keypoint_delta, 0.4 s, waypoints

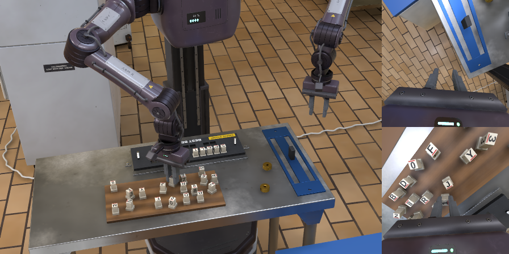R -105 1081 1335, 0 100 0, -87 0 50, 15. L 388 998 1564, 0 100 0, -92 0 38, 34. Base. Camera 1118, -2 55 83, 100 4 0

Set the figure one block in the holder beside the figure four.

R500460503488500506514500492 L500500500496500502504500498 B500500500
